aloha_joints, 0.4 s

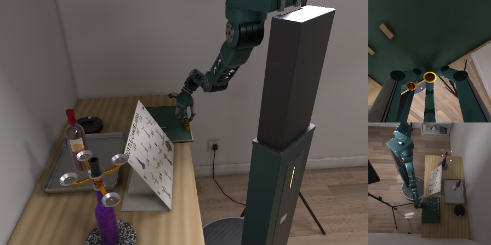R joints 27 33 47 39 -90 74, 516 -144 46, 0 0 -100, -25 -97 0, 19, tips 0 -18 152, 16 9 152, -15 9 152. Torso joints 729. Base. Camera -511 856 901, 61 -59 -52, -70 -71 -2
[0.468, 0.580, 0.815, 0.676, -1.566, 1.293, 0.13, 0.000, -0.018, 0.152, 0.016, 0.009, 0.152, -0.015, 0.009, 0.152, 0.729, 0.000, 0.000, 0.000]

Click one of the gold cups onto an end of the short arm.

[0.392, 0.401, 1.394, 0.727, -1.821, 1.620, 0.03, 0.000, 0.006, 0.138, -0.012, -0.007, 0.131, 0.014, -0.008, 0.131, 0.729, 0.000, 0.000, 0.000]
